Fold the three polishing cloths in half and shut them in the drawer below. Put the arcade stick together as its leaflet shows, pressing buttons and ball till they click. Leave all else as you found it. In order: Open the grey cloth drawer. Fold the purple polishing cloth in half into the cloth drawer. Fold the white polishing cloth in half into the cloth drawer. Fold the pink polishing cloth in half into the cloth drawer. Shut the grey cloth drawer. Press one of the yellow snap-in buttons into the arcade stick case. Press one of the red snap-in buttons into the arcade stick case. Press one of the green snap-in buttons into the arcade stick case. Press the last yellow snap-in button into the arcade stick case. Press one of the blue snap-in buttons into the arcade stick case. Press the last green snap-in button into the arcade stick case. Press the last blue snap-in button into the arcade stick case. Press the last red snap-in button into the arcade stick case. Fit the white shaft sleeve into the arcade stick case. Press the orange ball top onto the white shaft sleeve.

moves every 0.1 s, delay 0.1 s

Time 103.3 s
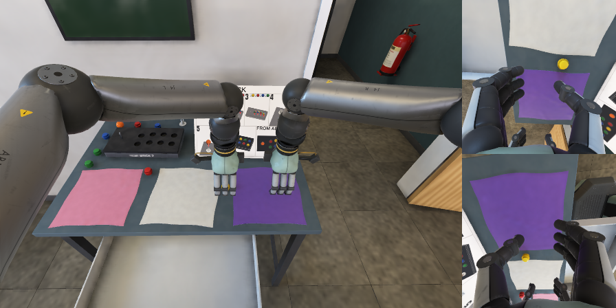C545 R537641355499600500499500400050t500465645i523533647m500533646r477533647e589546309 L496640355500600500501500600050t500535645i523467647m500467647r477467647e435543316 E500545

B523463499
B517473500
B511482500
hold
hold
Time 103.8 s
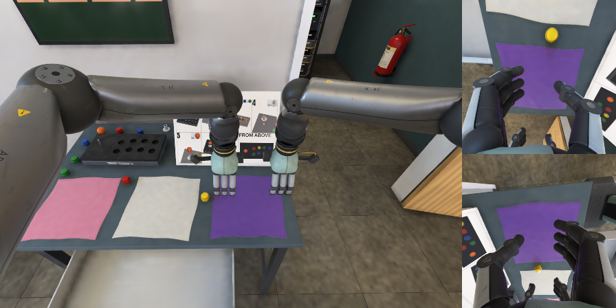C546 R537641354499600500499500400050t500465645i523533647m500533646r477533647e590546309 L495640355500600500501500600050t500535645i523467647m500467647r477467647e436543316 E500545

hold
hold
hold
hold
hold
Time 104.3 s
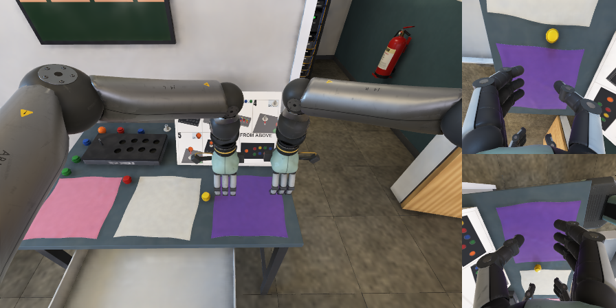C545 R538641355500600500499500400050t500465645i523533647m500533646r477533647e592546311 L496640356500600500501500600050t500535645i523467647m500467647r477467647e438543318 E500545

hold
hold
hold
R499504499 L499504499
R499510499e495500502 L499510499
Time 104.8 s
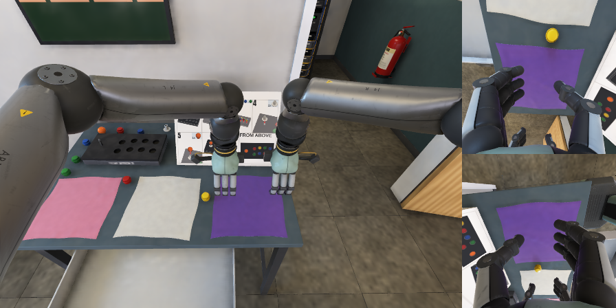C545 R538641355500600500499500400050t500465645i523533647m500533646r477533647e592546311 L496640356500600500501500600050t500535645i523467647m500467647r477467647e438543318 E500545

R498514499e492499503 L499514499
R498514500e493502503 L499515500
R498518499e494510503 L499518499
R498521499 L499521499
R498524499 L499524500
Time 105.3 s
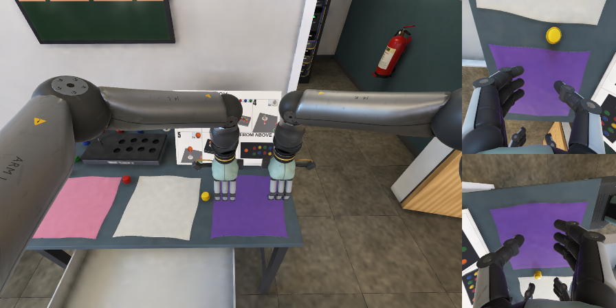C545 R537649355500600500499500400050t500465645i523533647m500533646r477533647e590547312 L496649356500600500501500600050t500535645i523467647m500467647r477467647e439547318 E500545

R497525499 L499526500
R497524499 L500525499
R498521500 L499521499
R500519499 L499519498
R500516499 L500516499
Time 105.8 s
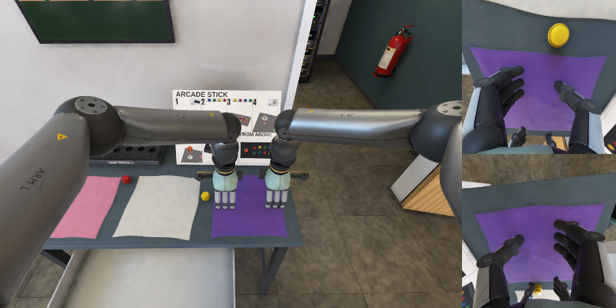C545 R536662355500600500499500400050t500465645i523533647m500533646r477533647e586555313 L496662356500600500501500600050t500535645i523467647m500467647r477467647e441556318 E500545

R500514498 L500514499
R499511499 L499511499
R499507499 L499507499
R499504499 L499504499
R500502500
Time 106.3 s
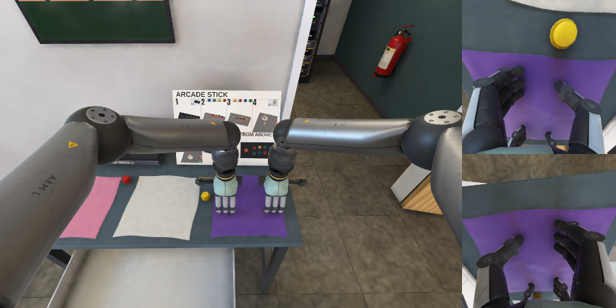C545 R536669355500600500499500400050t500465645i523533647m500533646r477533647e585560313 L496668356500600500501500600050t500535645i523467646m500467646r477467646e443561318 E500545

L499505499
hold
Lr500500501
Rt500502500i500499500m500498500r500498500 L499504499t500499501i500501501m500501501r500501501
Rt500505500i500495500m500495500r500495500 L499503499t500495500i500504500m500504500r500504500
L499502499i500505500m500505500r500505500
Rt500505500m500495500r500495500 Lt500495500
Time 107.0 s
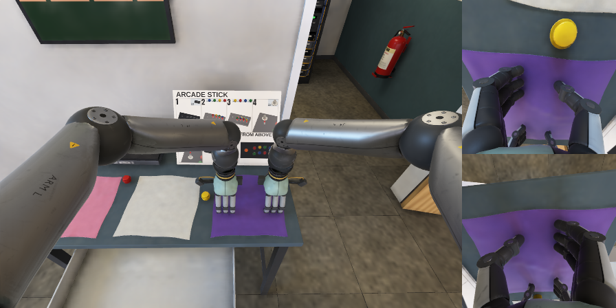C545 R536669356500600499499499400046t500467645i523532646m500531647r477532647e585560314 L496668357500600500501500600049t500534645i523467647m500468647r477467647e443561319 E500545

R500501500t500505500i500495500m500495500r500494500 Lt500495500i500505500m500505500r500505500
Rt500505500m500495500 Lt500495500m500505500r500505500
Rt500505500m500495500r500494500 Lt500494500i500505500m500505500r500505500
Rt500505500i500495500m500495500 Lm500505500r500505500
Rt500505500i500495500m500495500r500498499 Lt500494500i500505500m500505500r500505500
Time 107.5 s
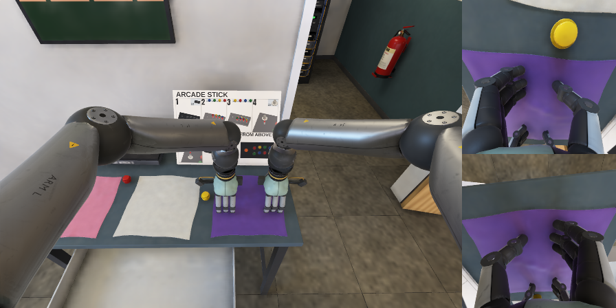C545 R536669356500600499499499400035t500472645i523531647m500525647r477530647e585560314 L496668357500600500501500600041t500531645i523469647m500473647r477470647e443561319 E500545

Rt500506500i500495500m500495500 Lt500494500i500505500m500505500r500505500
R500501500501501499500t500506500m500495500 Lt500494500i500506500m500505500r500506500
R500501500t500506500i500499500m500495500 Lt500493499m500505500r500501499
Rt500506500m500495500 Lt500493499i500506499m500505500
Rt500506499m500495500 Lt500493499i500506499m500505500
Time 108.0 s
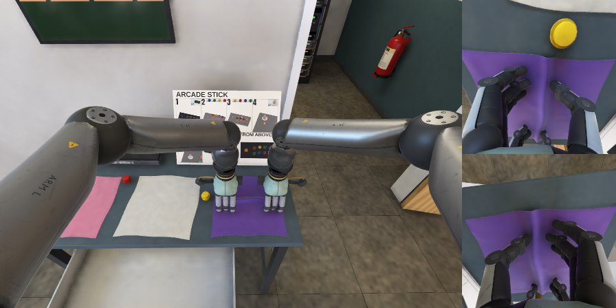C545 R536669356500600500498500400022t500478645i523530647m500518647r477528646e584560314 L496668357500600500501500600030t500527646i523473647m500480647r477471647e443561319 E500545

Rt500507499i500499499m500495500 Lt500494500i500501500m500505500
Rm500495500 Lt500494500m500505500
Rt500506500i500499500m500495500 Lt500494500m500506500
Rt500505500i500500501m500495500 Lt500493499m500502499
Rt500506500m500494500 Lt500493499
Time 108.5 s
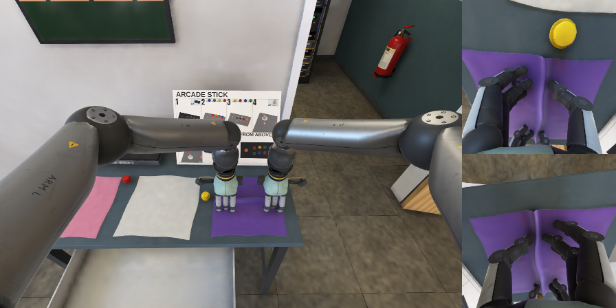C545 R536669356500600500498500400010t500484645i523531646m500512647r477528646e584560314 L496668357500600500501500600022t500522646i523474647m500483647r477472646e443561318 E500545

Rt500506499m500494499 Lt500493499
Rt500506499m500498499
Rt500505500i500501500 Lt500494499
Rt500505500 Lt500495500
Rt500505500 Lt500495500
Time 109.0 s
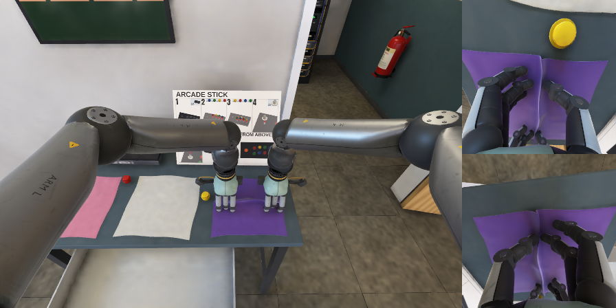C545 R536669356500600500499500400001t500491645i523531647m500510647r477528646e584560314 L496668357500600500501500600014t500515645i523473647m500484646r477472646e443561318 E500545

Rt500506500 Lt500495500
Rt500506497i500496499m500495498r500497499 Lt500494500
Rt500515492i500490498m500489496r500491499
Rt500519489i500487498m500486495r500489498 Lt500507499i500510499m500497500r500509500
Rt500509493i500492499m500493497r500494499 L498502496t500515498i500508499m500494500r500506500
R500500498t500491499i500500501m500506499r500502501 L498500497t500520498i500504499m500491500r500501500
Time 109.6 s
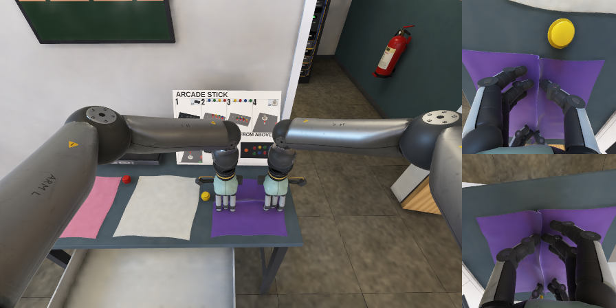C545 R536669356500600500498500400000t500494645i523522645m500512647r477520645e585560313 L496668357500600500501500600014t500514645i523474647m500483646r477475646e443560318 E500545

Rt500478500i500506501m500514499r500508501 Lt500519498i500500499m500491500r500496500
Rt500475501i500506501m500516500r500507502 Lt500508500
Rt500482501i500505501m500514501 Lt500501500i500498500
Rt500489500i500504501m500510500 Lt500501501i500500501m500499501r500499501
Rt500495500i500504501m500507500r500502500 Lt500496500i500502500m500503500r500502500
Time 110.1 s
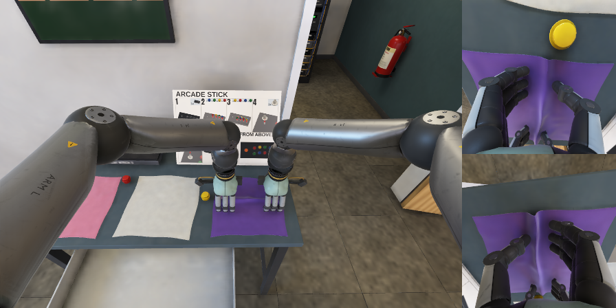C545 R536669355500600500499500400032t500475645i523525646m500525646r477525646e585560313 L496668356500600500501500600039t500531644i523476646m500474646r477474646e443560318 E500545

Rt500499500m500504500 Lt500491498i500505499m500506499r500505499
Rm500499500r500502500 Lt500489498i500506499m500507499r500506499
Rm500497500r500501500 Lt500500501i500496501m500497501r500497501
Rm500497500 Lt500504502i500494501m500495501r500495501
hold
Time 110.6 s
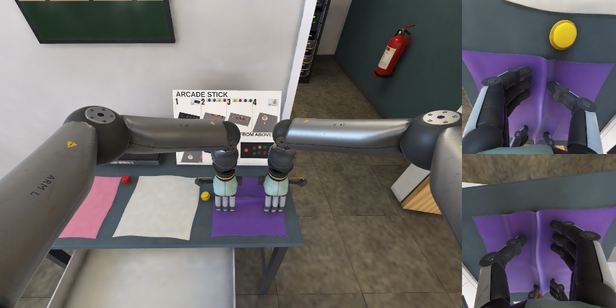C545 R536669355500600500499500400041t500471645i523526646m500530646r477527646e585560313 L496668356500600500501500600027t500523643i523479646m500479646r477478646e443560318 E500545

Ri500503501 Li500496500m500496500
Rm500499500 Li500497500m500497500r500498500
Rt500499500i500505500m500500501r500501500 Lt500502500i500496500m500496500r500497500
R499498498 L500499498i500498500m500498500
Ri500505501 L500498498m500499500r500497500
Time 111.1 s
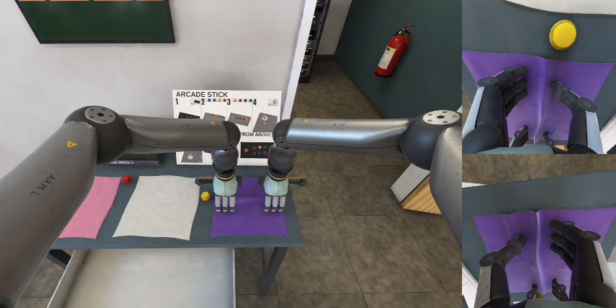C545 R536669355500600500499500400039t500471645i523528646m500528647r477527646e585560313 L496668356500600500501500600039t500528645i523472646m500472647r477472646e443560318 E500545

R500498497i500501500 L499497497r500499500
R500498496i500498500m500500499 L499498497
R499499497 L500500497r500501500
R499501498 L500502498
R499502499
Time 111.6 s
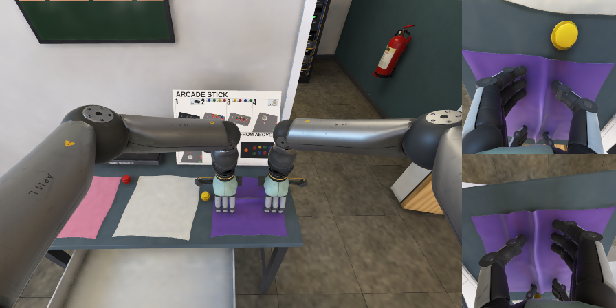C545 R536668354500600500499500400040t500470645i523530647m500528646r477528646e585560313 L496667356500600500501500600040t500529645i523472646m500472647r477471646e442560318 E500545

R500501499i500499500 L499501499
hold
Ri500499500 Li500501500
Ri500499500 Lr500501500
hold
Rt500502500i500497500m500498500r500498500 Lt500497500i500502500m500502500r500502500
R500500498t500505500i500495500m500496500r500495500 L499501498t500495500i500505500m500505500r500505500
R500500497 L499501496
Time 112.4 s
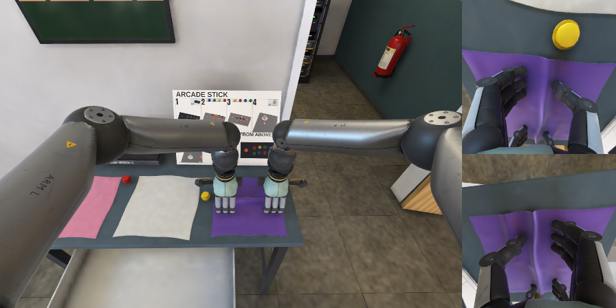C545 R536669354500600500498500400040t500470645i523529646m500528646r477528646e585560313 L496668356500600500501500600040t500529645i523472646m500472646r477471646e442560318 E500545

R500500496t500505500i500495500m500496500r500495500 L499501496t500495500i500505500m500505500r500505500
R500500496t500504500i500495500m500496500r500495500 L499501496t500495500i500505500m500505500r500505500
R500500497t500504500i500495500m500496500r500495500 L499501496t500494500i500505500m500505500r500505500
R500500497t500504500i500495500m500496500r500495500 L499501496i500505500m500505500r500505500
R500500496t500504500i500495500m500496500r500495500 L499501496t500494499i500505500m500505500r500505500
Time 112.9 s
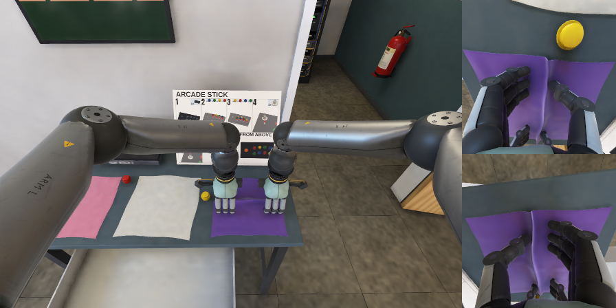C545 R536669353500600500498500400026t500477645i523522646m500521646r477520647e586560313 L496668354500600500501500600028t500525645i523478647m500479647r477478647e441560318 E500545

R500500496t500504500i500495500m500496500r500495500 L499501495t500493499i500505500m500505500r500505500
R500500497t500504500i500495500m500496500r500495500 L499501495i500505500m500505500r500505500
R500500497t500504500i500495500m500496500r500495500 L499501495t500494500i500505500m500505500r500505500
R500500496t500504500i500495500m500496500r500495500 L499501496t500495500i500505500m500505500r500505500
R499500496t500504500i500495500m500496500r500495500 L499501496t500495500i500505500m500505500r500505500
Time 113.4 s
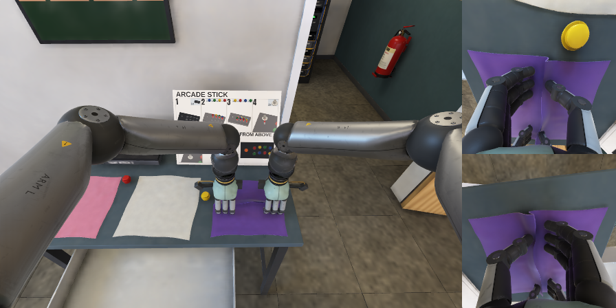C545 R536669351500600500499500400015t500482645i523516646m500515646r477513647e587560313 L496668353500600500501500600015t500518645i523486646m500486646r477485646e440560318 E500545

R499500496t500504500i500495500m500496500r500495500 L499501495t500494500i500505500m500505500r500505500
Rt500505500i500495500m500496500r500495500 Lt500494499i500505500m500505500r500505500e503499500
R500500498t500505500i500495500m500496500r500495500 Lt500493499i500505500m500505500r500505500
Rt500505500i500495500m500496500r500494500 Lt500493499i500505500m500505500r500505500
Rt500503500i500495500m500496501r500494500 Li500505500m500506500r500506500
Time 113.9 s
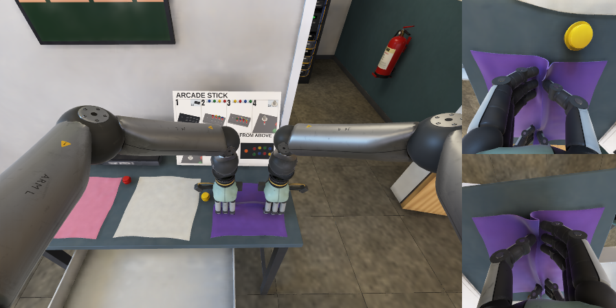C545 R536670350500600500499500400006t500486645i523510647m500510646r477508647e587561312 L496669351500600500501500600005t500514645i523491647m500492647r477490647e440560318 E500545

R500501499t500500499i500495500m500496501r500494500 L499501499t500495500i500505500m500506500r500505500
Ri500495500m500495500r500494499 Lt500498500i500506500m500506500r500506500
R500501500500500500500i500494500m500494500r500498499 Lt500496498i500502499m500503498r500502499
Rt500503499i500499499m500498499r500496498 Lt500485493i500507497m500509496r500507497
Rt500513495i500495497m500494497r500491496 Lt500475487i500511494m500515493r500511494
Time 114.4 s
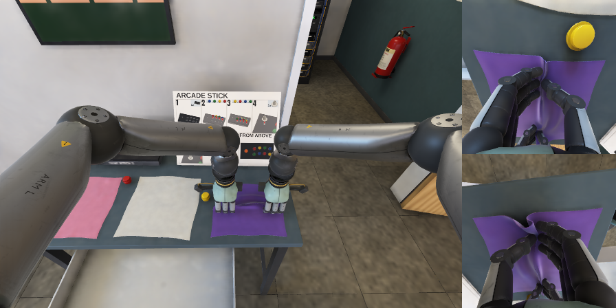C545 R536670350500600500499500400000t500487645i523503647m500504647r477504648e588561313 L496668351500600500501500600000t500513646i523497647m500495648r477497647e440560319 E500545

Rt500522489i500490494m500490494r500487493 Lt500471483i500514493m500518492r500513493
Rt500525486i500488493m500488493r500486493 Li500510495
Ri500491495m500487493
Rt500519489i500495498m500485493r500494497
Li500503498r500507497
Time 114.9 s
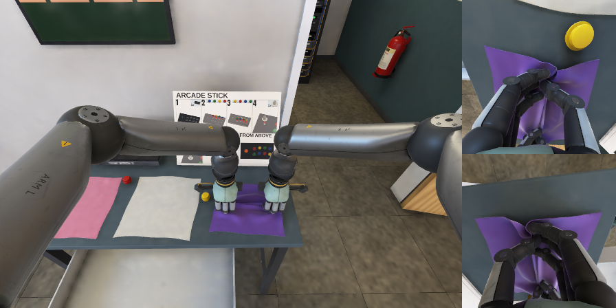C545 R536670350500600500499500400000t500496641i523493641m500507647r477490641e588561312 L496668351500600500501500600000t500510645i523508642m500493647r477504643e440560318 E500545

hold
Rm500482492
hold
R500500498
R500498498 L499499499
R500495498 L499496499
R500492499 L499493499
R500489499 L499490498
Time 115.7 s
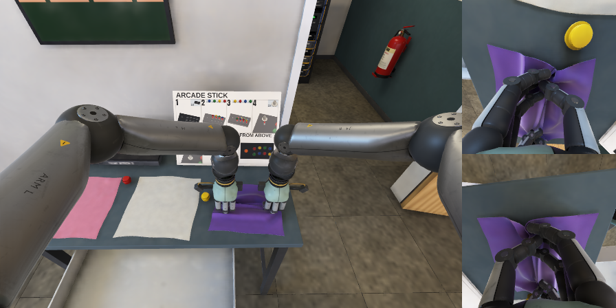C545 R536668350500600500499500400000t500498641i523491641m500508648r477489640e588560312 L496667351500600500501500600000t500508645i523510640m500492648r477504644e440560318 E500545

R500488499r500498500 L499488498t500475485m500521490
R500488498 L499487499
R500488498t500516490 L499487499
R500487499i500499499 L499488499
R500487500t500516490 L499488499
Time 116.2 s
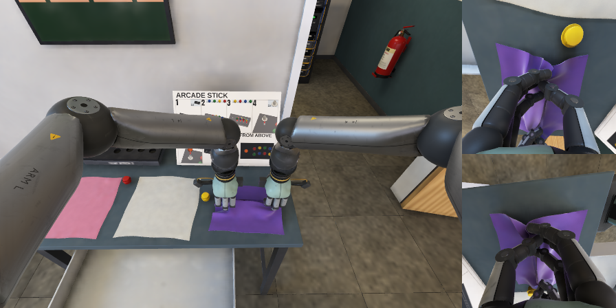C545 R536662350500600500499500400000t500498641i523491640m500508648r477488641e590556312 L496661351500600500501500600000t500508644i523510640m500491648r477504644e438555318 E500545

R500488499 L499488499
R500489499i500499500 L499488500
R500489499 L499489499
R500491499 L499491499
R500493499 L499493499
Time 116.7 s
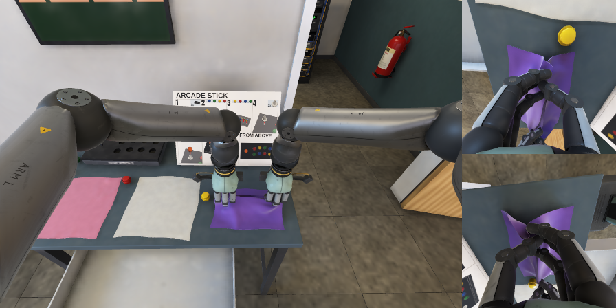C545 R536656350500600500499500400000t500498641i523490640m500508648r477489641e590554311 L496655351500600500501500600000t500508644i523510640m500491648r477504644e437553318 E500545

hold
hold
hold
R500499498 L499499499
R500496498 L499496498
R500492498 L499492497
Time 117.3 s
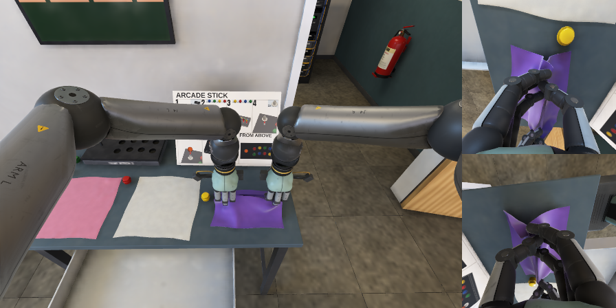C545 R536655350500600500499500400000t500498641i523490640m500508648r477489641e591553311 L496654351500600500501500600000t500508644i523510640m500491648r477504644e437552318 E500545

R500489497 L499489497
R499487497 L499487496
R499484497e499488500 L499485496
R500483496m500480491e497483500 L498483496
R499481495e499479499 L497481494e498482498
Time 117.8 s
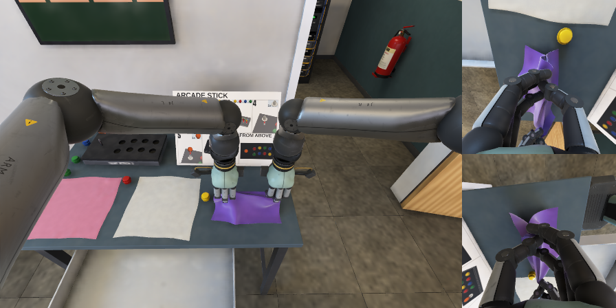C545 R536649349500600500499500400000t500498641i523490640m500508648r477489641e592549311 L496648350500600500501500600000t500507644i523510640m500491648r477504644e436548318 E500545

R497481492e498484499 L496481492e496478497
R494483489r500498498 L494483489e492483497
R491487487 L491487486
R488492484 L487492483
R485496480e493493502 L484496480
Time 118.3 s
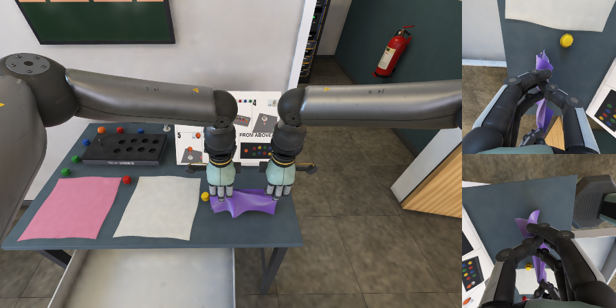C545 R533640344500600501499501400000t500499641i523490640m500508648r477489641e592541310 L493639345500600500501500600000t500507644i523510640m500491648r477504644e431539317 E500545

R483498479e488489503 L483498479
R482498478e489491503 L482498479
R482499478 L482499478
R483500479 L482499478
R483500479 L482500479
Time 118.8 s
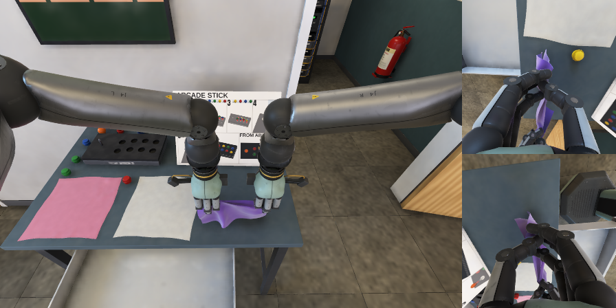C545 R524640333500600501499501400000t500499641i523490640m500508648r477489641e588537311 L484639334500600501501499600000t500507644i523510640m500491648r477504644e420538315 E500545

R482500478 L482500480
R482502480 L481501480
R481503482 L481502481
R480503482 L480504482
R480504484 L479505484
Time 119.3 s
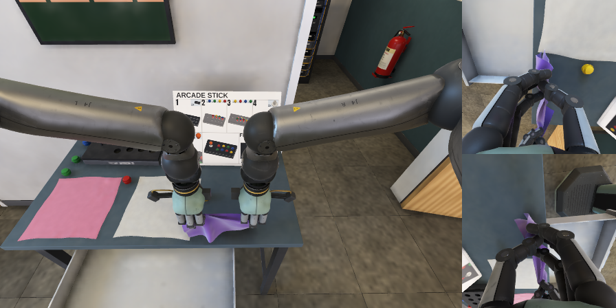C545 R512641322500600501499501400000t500499641i523490640m500508648r477489641e579539314 L472640323500600501501499600000t500507644i523510640m500491648r477504644e406539310 E500545

R479506485 L479505485
R478507486 L478506485
R479506487 L478507487e481502490
R479506487 L479507488
R481507488e480505503 L481506489
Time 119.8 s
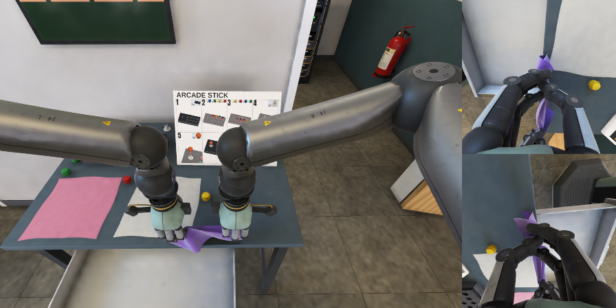C545 R502644316500600501499501400000t500499641i523490640m500508648r477489641e570542316 L462643316500600501501499600000t500507644i523510640m500491648r477504644e398540306 E500545

R483506490e481504502 L483505489
R485505491e483503501 L485504490
R487504492e487504501 L487504491
R490503493 L489503493
R492502494 L491502494
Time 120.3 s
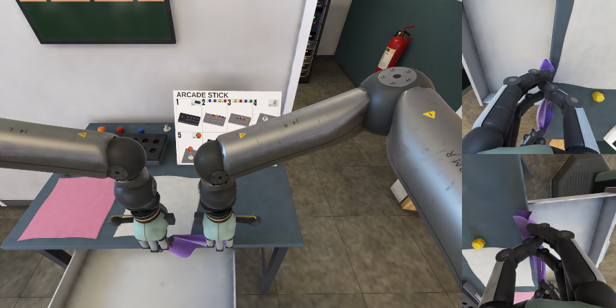C545 R493647311500600501499501400000t500499641i523490640m500508648r477489641e560544317 L453646312500600500501500600000t500507644i523510640m500491649r477504644e389542301 E500545

R494502495499500500500 L494502495
R496501496 L496501496
L498500497
hold
hold
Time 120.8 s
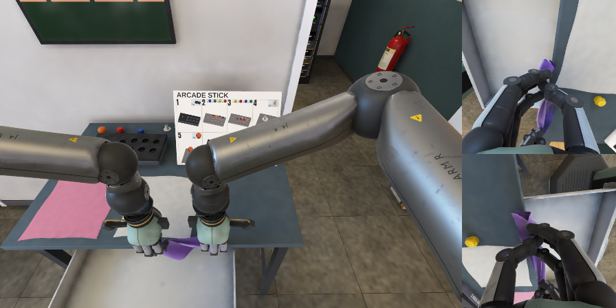C545 R490648310500600500499500400000t500499641i523490640m500508648r477489641e556546318 L450647310500600500501500600000t500507644i523510640m500491649r477504644e386543298 E500545

R501500499
hold
hold
R501502499 L500503500
R501506499 L500506500
R502509499 L501509499
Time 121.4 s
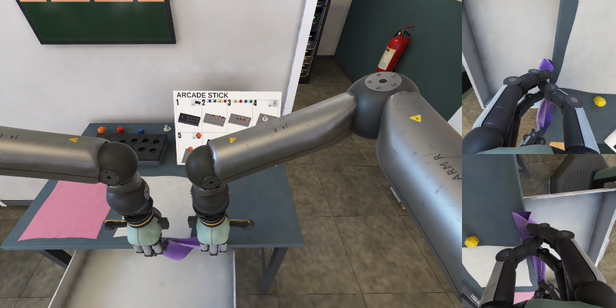C545 R490649310500600500499500400000t500499641i523490640m500508648r477489641e556546318 L450648310500600500501500600000t500507644i523510640m500491649r477504644e386543299 E500545

R502511499 L501511499
R501514500 L500513499
R501515500 L499514499
R501515499 L499515499
R501515499 L500514499
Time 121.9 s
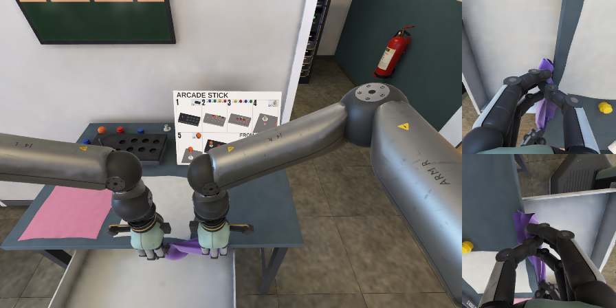C545 R490657310500600500499500400000t500499641i523490640m500508648r477489641e554552318 L450656310500600500501500600000t500507644i523510640m500491649r477504644e387549300 E500545

R501514498 L500514497
R501512495 L499513496
R501512493 L499511493
R501511491 L500510491e501505502
R502510488 L500510488
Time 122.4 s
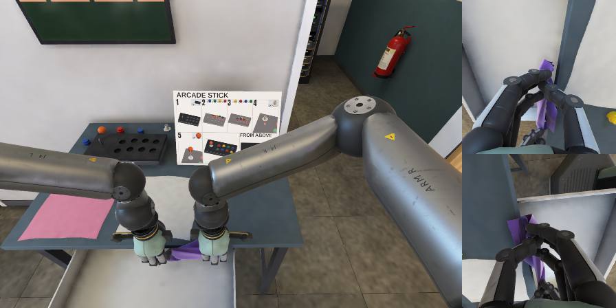C545 R490664308500600500499500400000t500499641i523490640m500508648r477489641e553556318 L449663309500600500501500600000t500507644i523510640m500491649r477504644e387553300 E500545

R502509487 L500508487
R502508486 L500508486
R501508486 L500508485
R501509486501500500500 L500509485
R502509486 L500508486
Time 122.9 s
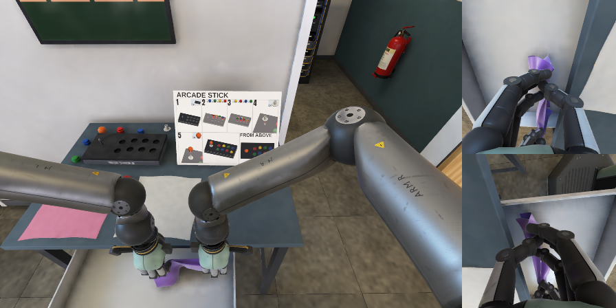C545 R490669302500600500499500400000t500499641i523490640m500508648r477489641e552561317 L449668302500600500502500600000t500507644i523510640m500491649r477504644e387557300 E500545

R502509486502500500500 L500509486502500500500
R501509486503500500500 L500509487503500500500e496514495
R501510486 L500510486503500500500e494518493
R501511486502501500500 L499510486e495517493
R501510487503501500500 L500510487502499500500
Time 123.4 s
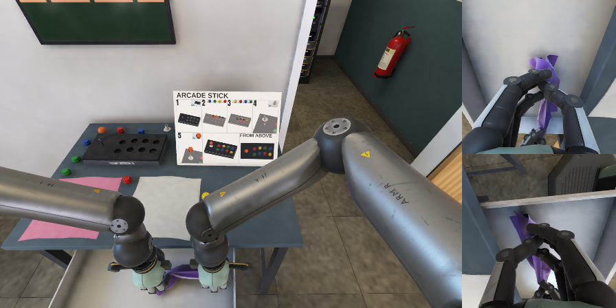C545 R489675295500600503499503400000t500499641i523490640m500508648r477489641e548566317 L449674296500600504502496600000t500507644i523510640m500491649r477504644e386564299 E500545

R502510487503500500500 L500510487503499500500
R502510487503500500500 L500510487503500500500
R501510487503500500500e489507497 L500509487503500500500e497514493
R501510486503500500500 L500509486503500500500e495519489
R501510485503500500500 L500510485504500500500e495519489
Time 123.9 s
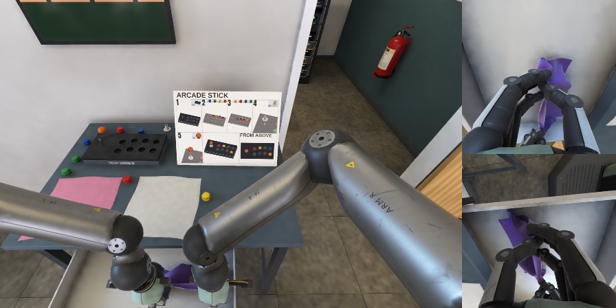C545 R489680289500600508499508400000t500499641i523490640m500508648r477489641e543571315 L449679290500600508501492600000t500507644i523510640m500491648r477504644e385571296 E500545

R502510486504501500500 L500509486504500500500
R502510486504501500500 L500509486504500500500
R502509487504500500500e494517494 L500508487504500500500
R502508487504500500500e497522493 L500508486504500500500e496514488
R501507485e496519493 L500507485e493516484
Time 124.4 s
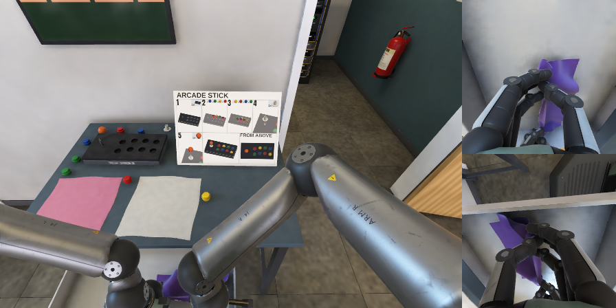C545 R489686281500599516499516401000t500499641i523490640m500508648r477489641e538580311 L449685282501599516502484599000t500507644i523510640m500491648r477504644e383581291 E500545

R501506485 L500506485e494513486
R502505486501500499500 L500504486501500500500
R502503488 L500502488
R501502490 L501501491
R502502493 L501501493
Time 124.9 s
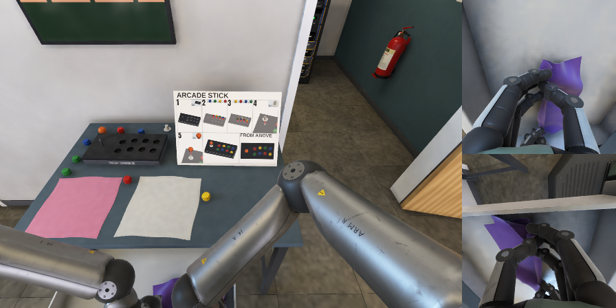C545 R489689275500598517499518402000t500499640i523490640m500509648r477490641e534585309 L449688275501598517502483598000t500507644i523510640m500491648r477504644e382586287 E500545

R502501496 L500500495
hold
L500499499
hold
hold
R500500497 L499499498
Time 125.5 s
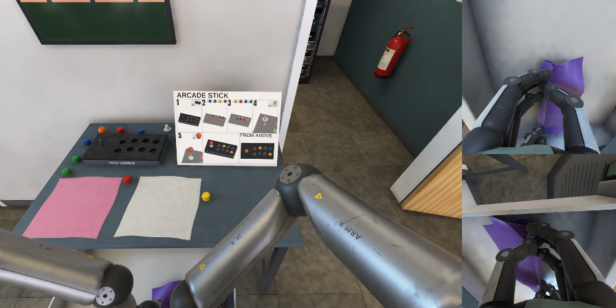C545 R489690274500598518499518402000t500499640i523490640m500509648r477490641e533585308 L449689274501599517502483598000t500507644i523510640m500491648r477504644e381586286 E500545

R499500495 L497500496
R498500494 L496500495
R498501494 L496500495e491501488
R498501494 L496500494e489502485
R498500495 L496500495e490501486
